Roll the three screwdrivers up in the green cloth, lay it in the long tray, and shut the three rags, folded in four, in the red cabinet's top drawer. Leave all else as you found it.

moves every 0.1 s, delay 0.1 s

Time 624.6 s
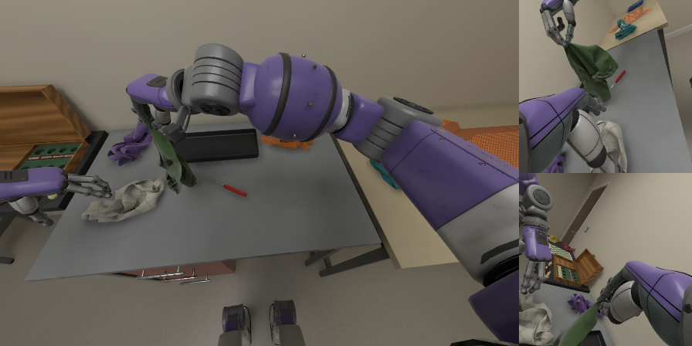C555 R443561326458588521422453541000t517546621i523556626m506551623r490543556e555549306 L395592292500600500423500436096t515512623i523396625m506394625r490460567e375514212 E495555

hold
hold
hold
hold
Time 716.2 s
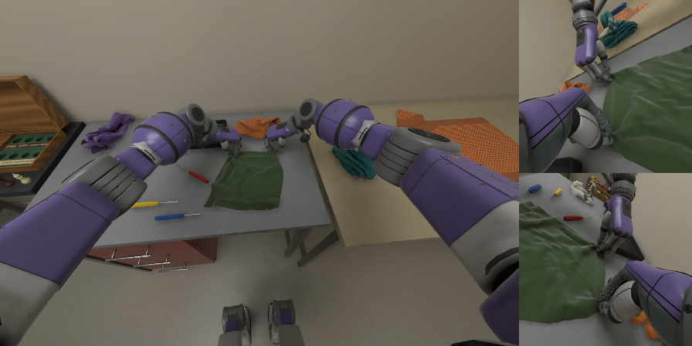C555 R515629368500600500406500533000t517547621i524558626m506552623r490543556e568559300 L474629365501600500410501457000t513462625i520449625m506449627r489457555e432566288 E495555

R504503502t500508496i498491496m500498498r500499502 L495502501t504479491i501508496m500507494r501501502
R504503502t499490502i500503499m500510501r500499505 L495502501t502500497i503491500m501492498r501501505
R505503501t498477504i500513500m500517502r500497507 L494502501t501515500i503481500m500481499r500501507
R504502501t497473504i500512499m500519502r500498507 L495502502t501520501i501482500m499482499r500500507
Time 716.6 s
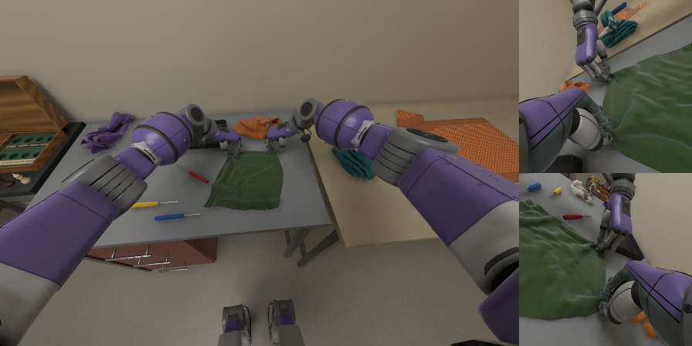C555 R516630369500600500406500533000t517543622i524560626m506557624r490542559e567559300 L473630365501600500410501457001t515460623i523444625m507444625r490458559e432566288 E495555

R502502501t499483502m500511501r500499505 L497502501t500516501r500501505
Rt500494500i500503499r500500503 Lt500506500m500496500r500501503
L499501500
hold
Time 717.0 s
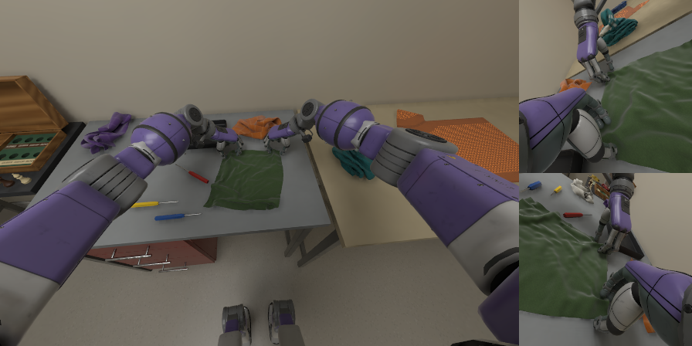C555 R517631369500600500406500533035t515522624i524572625m506572625r490540566e567560300 L471631366501600500410500457034t515478624i524429625m506428625r490460565e432566289 E495555

hold
hold
hold
Ri500500501 Lt500499500
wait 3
R501493500 L500493500500499500500
R501486500500501500500 L499486499500498500500
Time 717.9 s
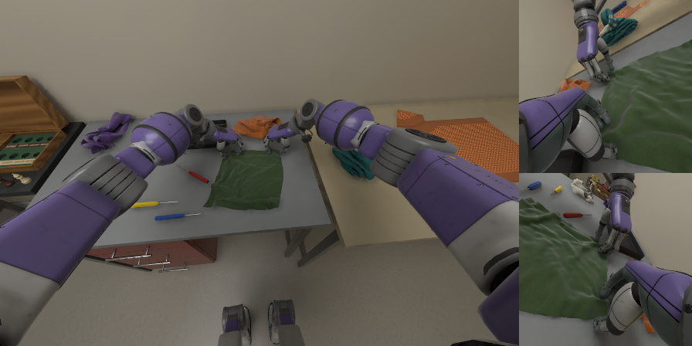C555 R517630369500600500406500533035t515522624i524572626m506572625r490540566e567560300 L471630366500600500410500457034t515477624i524428625m506428625r490460566e432566289 E495555

R503481500500502500500 L497480498500497500500
R504479499500502500500e516487500 L496479496500496500500
R505479499500502500500m500499500 L494480495500495500500
R505481498500503500500 L493483493500494500500
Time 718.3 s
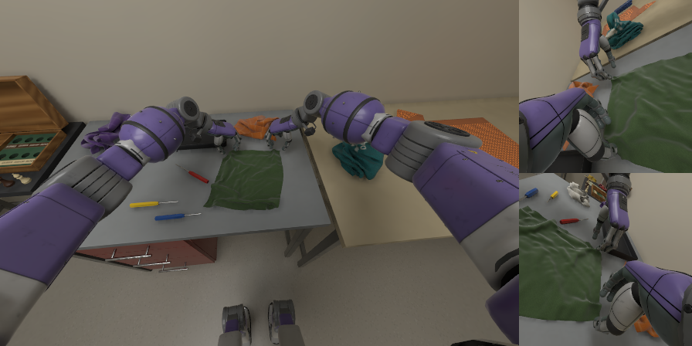C555 R518622369500600500407500536035t515522624i524572626m506572625r490540566e572556300 L470622365500600500412500452034t515477624i524428625m506428625r490460566e426565287 E495555

R508484495500506500500 L488486489500490500500e472497487
R511486491500508500500 L484488483500485500500
R514487487500509500500 L478490476499483500500
R516488483500510500500 L474491471499482499500
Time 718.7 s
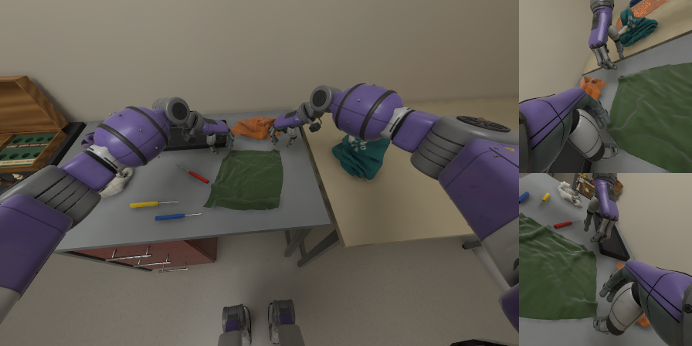C555 R522616366500600500410500544034t515522624i524572626m506571625r490540566e581552298 L464616359500600500422500438034t515477624i524428625m506428625r490460566e414564281 E495555

R517489480500510501500 L471491468500482499500
R517491478499509501500 L470492465500483500500
R516492478499509500500 L471494464499483500500
R514493478500509500500 L473496464499483499500
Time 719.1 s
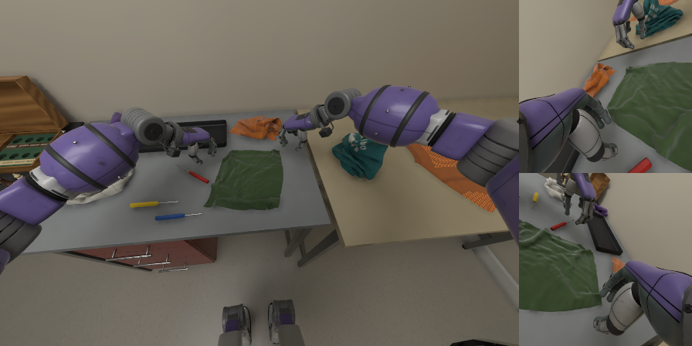C555 R529611358500600500418500557034t515522624i524572626m506571625r490540566e594548291 L452613345500600501441500420034t515477624i524428625m506428625r490460566e397564266 E495555

R512494479500509500500 L475498465499482500500
R508495481499509500500e516491487 L480500468499482500500
R507496482499509500500 L482503469499482500500
R506496483500509500500 L484506470500483500500
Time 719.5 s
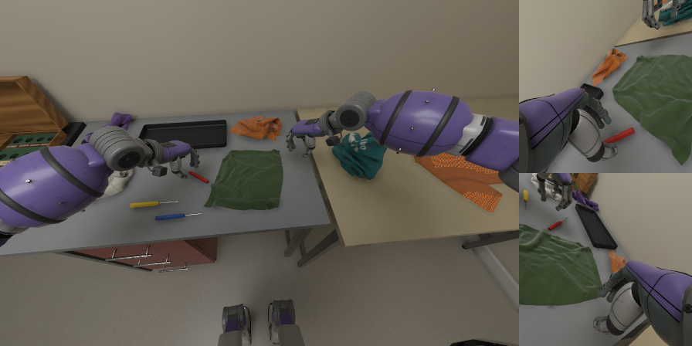C555 R533609349500600500426500567034t515522624i524572626m506571625r490540566e603545284 L442612331500600500464500407034t515477624i524428625m506428625r490460566e387561251 E495555

R505497482500509500500 L485510470500483500500
R504496483500509500500 L486512469499482500500
R504497483499509500500 L487514469499482500500
R504498483499508500500 L489516470500483500500
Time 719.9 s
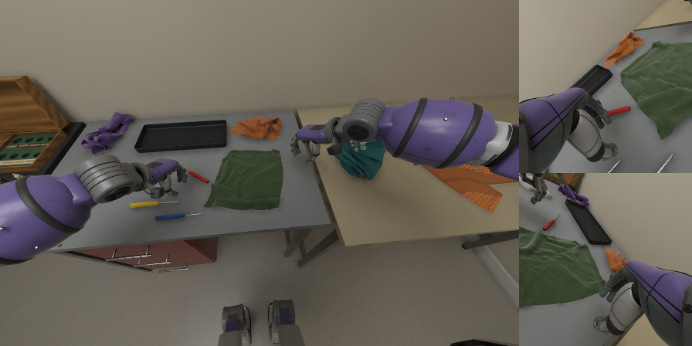C555 R535607342500600501436500577034t515522624i524572626m506571625r490540566e608543278 L435616318500600500489500401034t515477624i524428625m506428625r490460566e382558240 E495555

R503499487500507500500 L492514476500486500500
R502500490500505500500 L494511482500489500500
R500500495 L497506491
R500500499500501500500
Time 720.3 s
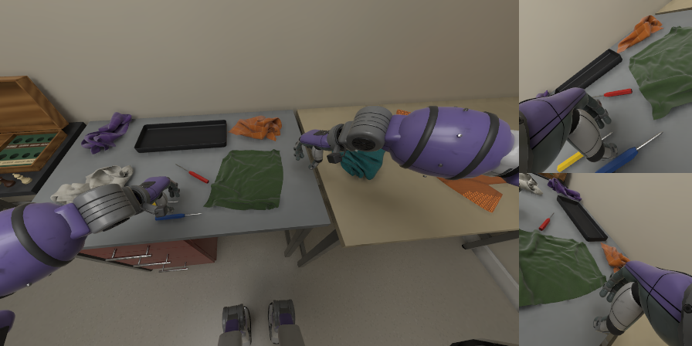C555 R536607337500600500443500582034t515522624i524572626m506571625r490540566e611543275 L432621308500600501508501400034t515477624i524428625m506428625r490460566e380558232 E495555

L500501500499500500500
R500500500
hold
hold
hold
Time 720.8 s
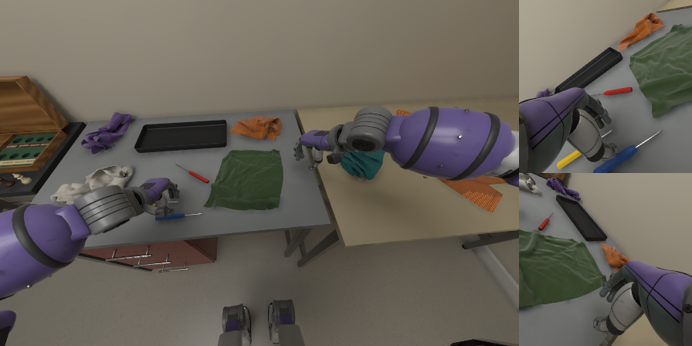C555 R536607337500600500443500582034t515522624i524572626m506571625r490540566e611543274 L432622308500600500508500400034t515477624i524428625m506428625r490460566e380558232 E495555

hold
R499501500
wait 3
Lt500501500i500498500m500501500
Lt500509501i499490502m499508496
Lt499521502i496479502m498522479
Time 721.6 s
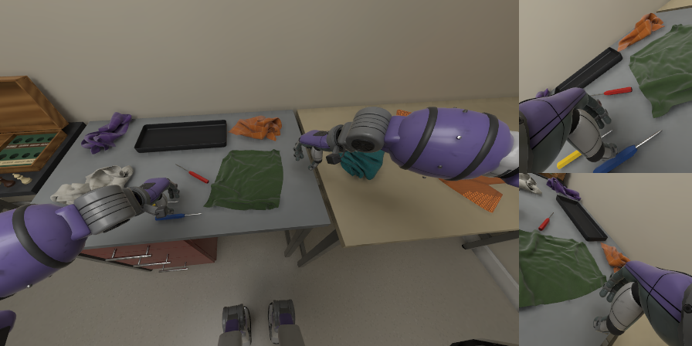C555 R536607337500600500443500582034t515522624i524572626m506571625r490540566e611544274 L432622308500600500508500400035t515478624i524427625m506429625r490460566e380558232 E495555

Lt500529499i493473499m499527459
Lt500524497i493478496m502517460
Lt501515497
Lm500501492
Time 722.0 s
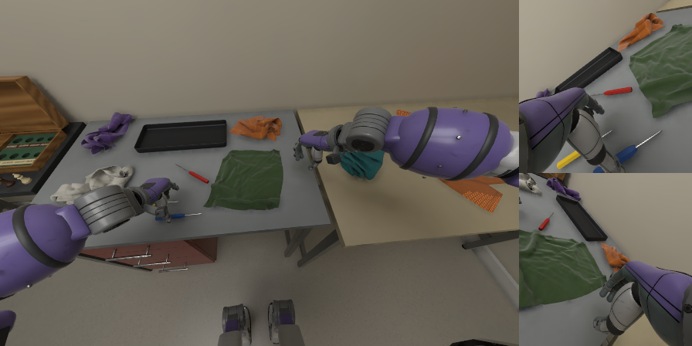C555 R536607337500600500443500582034t515522624i524572626m506571625r490540566e611544274 L432622308500600500508500400065t515508624i516398625m506457581r490460566e380558232 E495555

Lm500500495
hold
L500501498t500495501i500505500
L499503495t500489501i500511500
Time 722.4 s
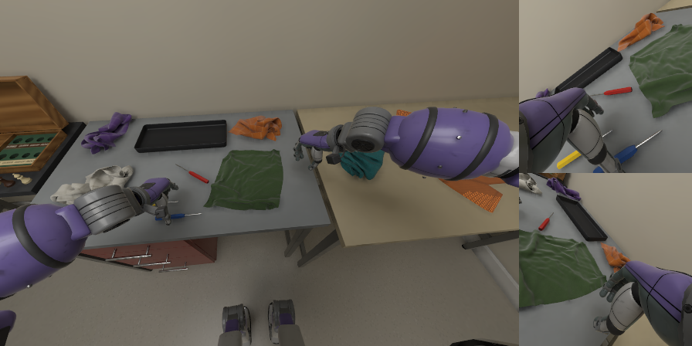C555 R536607337500600500443500582034t515522624i524572626m506571625r490540566e611544274 L432622308500600500508500400069t515512623i515398625m506457574r490460566e380558232 E495555

L498505492500499500500t500487501i500510500
L497506491t500489498i500506497
L497506491500499500500t500489493i500507490
L497507491500499500500t500487484i500511482
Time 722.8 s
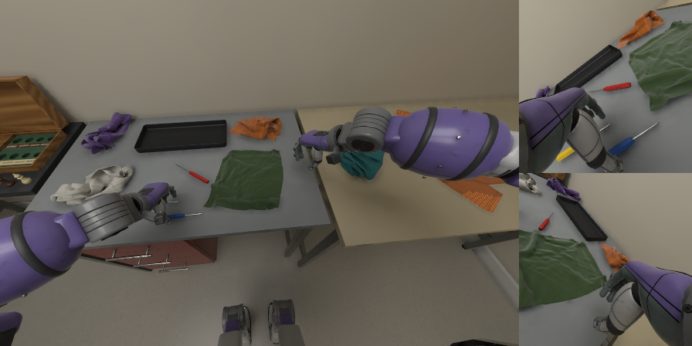C555 R536607337500600500443500582034t515522624i524572626m506571625r490540566e611544274 L431624305500600500509500400047t516496623i515412624m506457574r490460566e380557230 E495555

L498507493500499500500t500490485i501510485
L498507494500499500500t500490489i501509492
L499506496500499500500t501489496i501509499e499498500
L499507497t500495498i500505499m500500499
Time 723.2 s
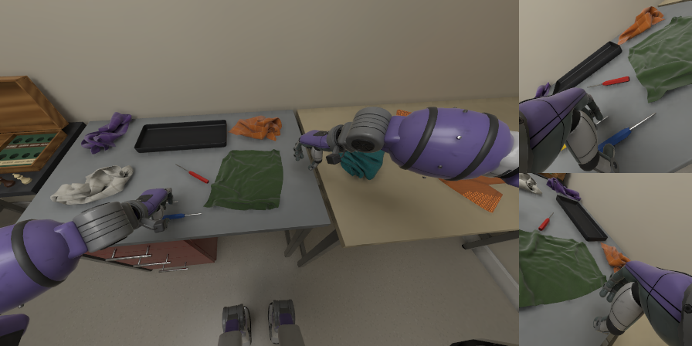C555 R536607337500600500443500582034t515522624i524572626m506571625r490540566e611544274 L430627302500600500510500401025t516482607i516426608m506457574r490460566e379556228 E495555

L499507498t500501500i500501500m500499500
L500507498t501500500i500502500
L500506498m500500501
L500504499t500496500
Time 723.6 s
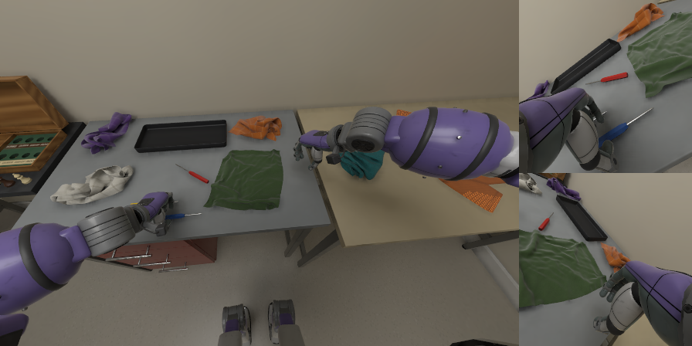C555 R536607337500600500443500582034t515522624i524572626m506571625r490540566e611544274 L430630301500600500511500401020t517478606i517430608m506456574r490460566e379557228 E495555

L500503500t500496499i501505498m500500499
Lt500491497i501509496m500500497r500500497
Lt500501500i500501500m500500499r500500501
Lt500502501i499496502m500500501r500500501
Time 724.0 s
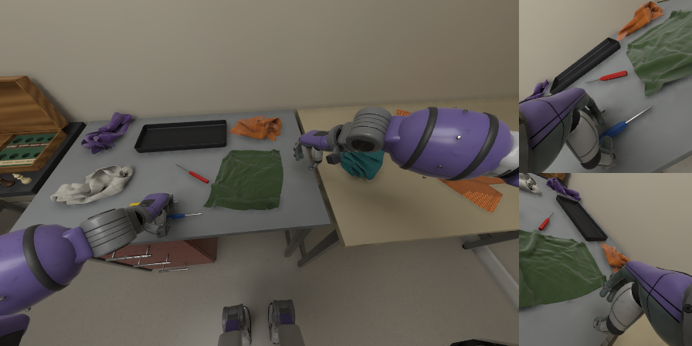C555 R536607337500600500443500582034t515522624i524572626m506571625r490540566e611544274 L430631301500600500511500401009t517471605i518437605m506456572r490460564e380557228 E495555

hold
hold
hold
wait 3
L500502500
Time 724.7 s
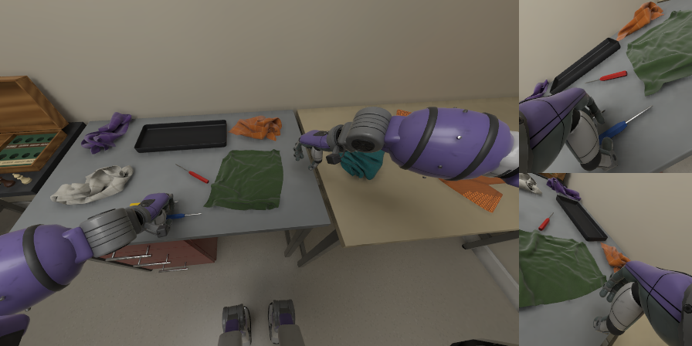C555 R536607337500600500443500582034t515522624i524572626m506571625r490540566e611544274 L430631301500600500511500401015t517475606i517432608m506456574r490460566e380557228 E495555

L500504500
L500507500
L500508500
L500509500
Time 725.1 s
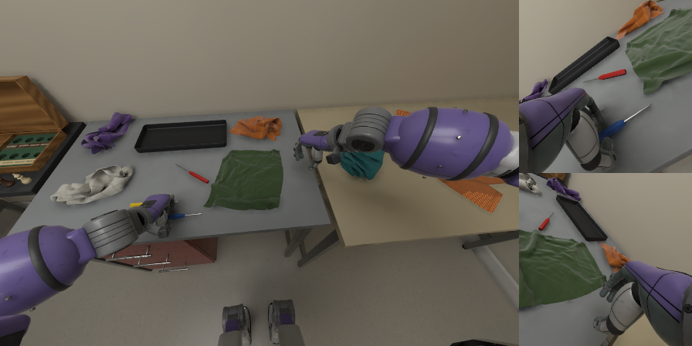C555 R536607337500600500443500582034t515522624i524572626m506571625r490540566e611544274 L430633301500600500511500401015t517475606i517432608m506456574r490460566e380558228 E495555

L500509500
L500507500
L500505500
hold
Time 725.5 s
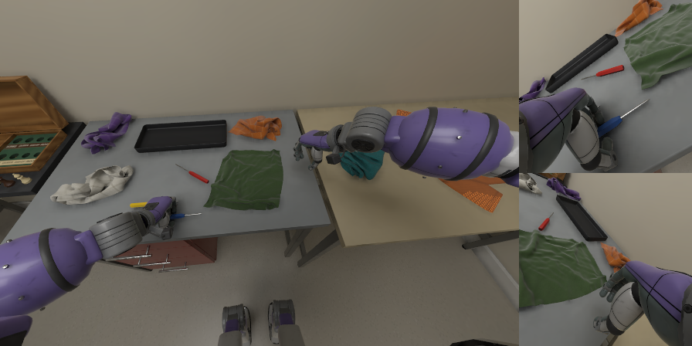C555 R536607337500600500443500582034t515522624i524572626m506571625r490540566e611544274 L430636301500600500511500401015t517475606i517432607m506456574r490460566e381560228 E495555

L500502499
R500500500 Li500499501
hold
Lt500498500i500502501
Lt500495500i500504501
hold
Li500504501
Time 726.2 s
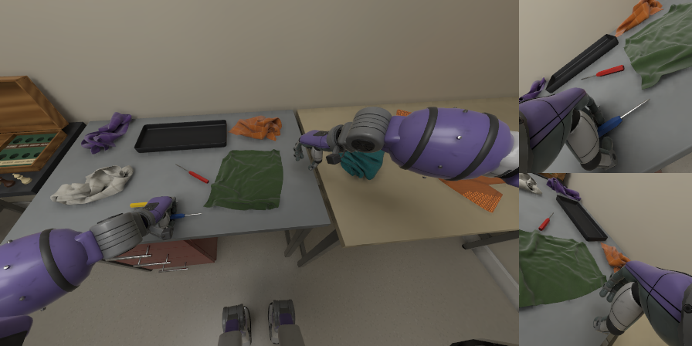C555 R536607337500600500443500582034t515522624i524572626m506571625r490540566e611544274 L430636301500600500511500401013t517473606i517434607m506456574r490460566e381560228 E495555

Li500504501
Lt500498500i500504500
Lt500498500i500504500
Lt500497500i500504500
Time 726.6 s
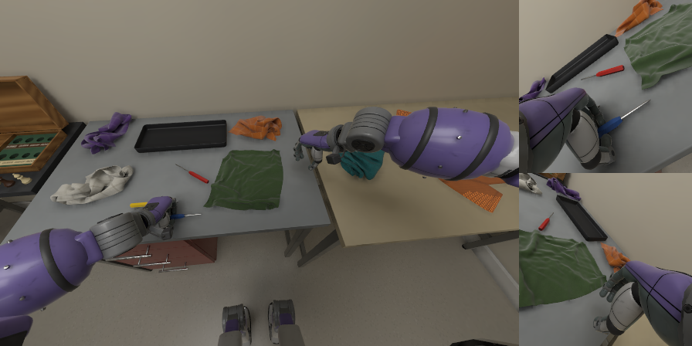C555 R536607337500600500443500582034t515522624i524572626m506571625r490540566e611544274 L430636301500600500511500401007t517469606i518438607m506456574r490460566e381560228 E495555

Lt500501500i500500501
Lt500499499i500502499m500500499r500500499
Lt501497499m500500497r500500497
Lt501496499i501503499
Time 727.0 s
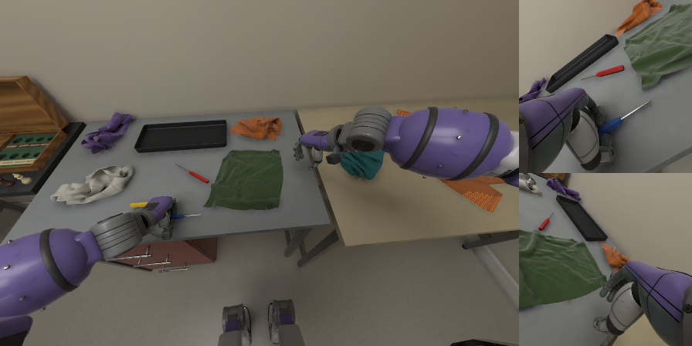C555 R536607337500600500443500582034t515522624i524572626m506571625r490540566e611544274 L430636301500600500511500401006t517469606i518439607m506456574r490460566e381560228 E495555

Lm500500497r500500497
Li500503500m500500497r500500497
Lm500500497
Lt500497499i500504499m500500497r500499497
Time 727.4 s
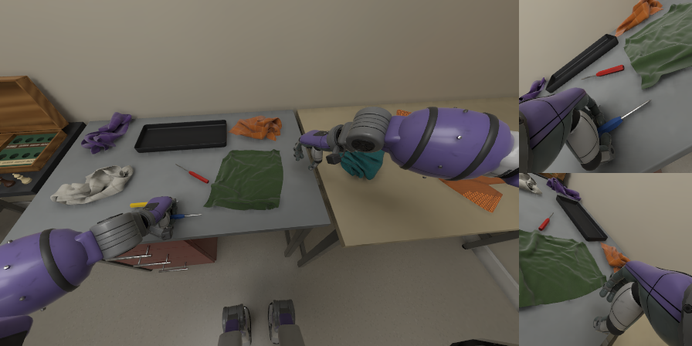C555 R536607337500600500443500582034t515522624i524572626m506571625r490540566e611544274 L430636301500600500511500401004t518468606i518440607m506456570r490460562e381560228 E495555

L499499499
L500496500m500500497r500499498
L500492501
L501490501
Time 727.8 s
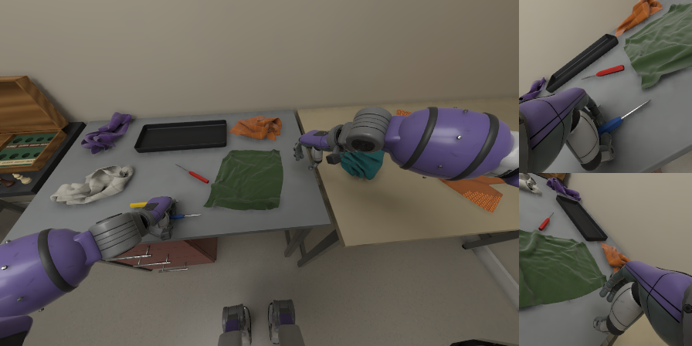C555 R536607336500600500443500582034t515522624i524572626m506571625r490540566e611544274 L430635301500600500511500401004t517467606i518440607m506456566r490458559e381560228 E495555

L501489501
L502489502
L507488505500501500500
L514487508500503500500
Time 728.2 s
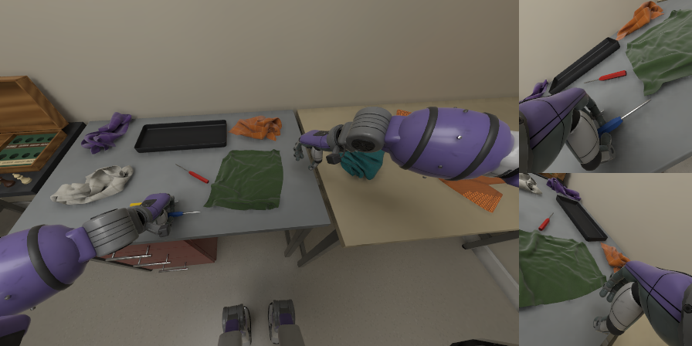C555 R536607337500600500443500582034t515522624i524572626m506571625r490540566e611544274 L430631301500600500511500401004t517467606i518440607m506456565r490458558e380558228 E495555

L523487512500503500500
L529489514500503500500
L531492515500503500500
L531495515500503500500
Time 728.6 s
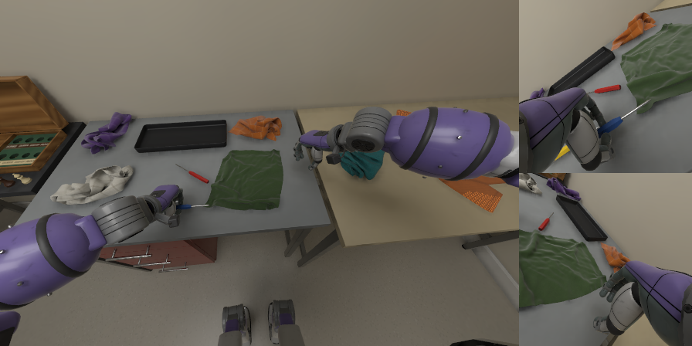C555 R536607337500600500443500582034t515522624i524572626m506571625r490540566e611544274 L439626306500600500507500400004t517467606i518440607m506456565r490458558e383564233 E495555

L530497515500503500500e519521523
L530499515500503500500e520519524
L531500516e523520524
L532501516500502500500
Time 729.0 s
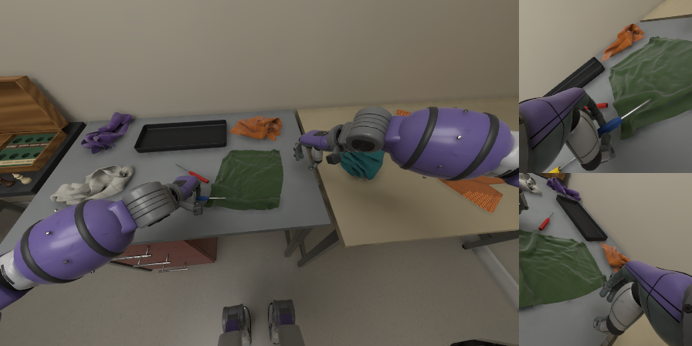C555 R536607336500600500443500582034t515522624i524572626m506571625r490540566e611543274 L452624312500600500502500400004t517467606i518440607m506456565r490458558e391573242 E495555

L531501515500503500500
L530502515500503500500
L527502513501502500500
L524502511501502500500
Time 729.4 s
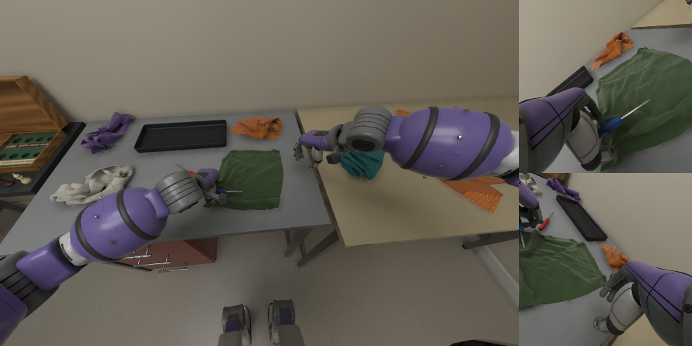C555 R536607336500600500443500582034t515522624i524572626m506571625r490540566e611543274 L465625319500600499499499400004t517467606i518440607m506456565r490458558e402581251 E495555

L520502509500502500500
L516502508500502500500
L513505506
L511507505500501500500
